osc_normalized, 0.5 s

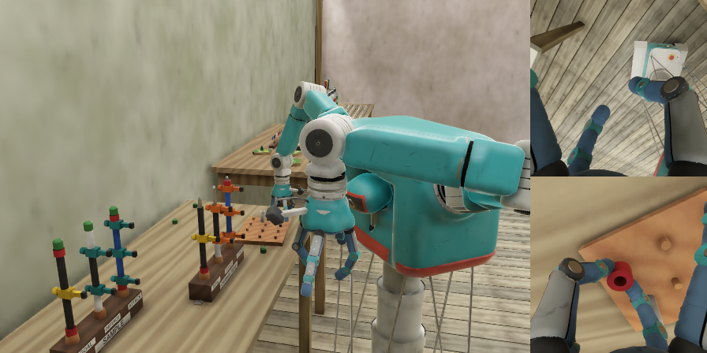R 84 -702 52, 0 0 -100, 99 -15 0, 18, tips 0 -15 123, 89 0 114, 0 17 123, -87 0 116. L 389 359 367, 0 0 -100, 75 -66 0, 30, tips 0 22 123, 96 0 109, 0 -22 123, -96 0 108. Base. Camera 690 1003 728, -29 -92 -28, -95 31 -2

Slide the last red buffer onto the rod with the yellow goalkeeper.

[0.308, 0.331, 0.525, 0.002, 0.000, 0.171, 0.95, 0.000, 0.000, 0.000, -0.057, 0.000, 0.029, 0.000, 0.000, 0.000, 0.038, 0.000, 0.020, -0.002, 0.000, 0.001, 0.000, 0.000, 0.000, 0.51, 0.000, 0.000, 0.000, 0.000, 0.000, 0.000, 0.000, 0.000, 0.000, 0.000, 0.000, 0.000, 0.000, 0.000, 0.000]
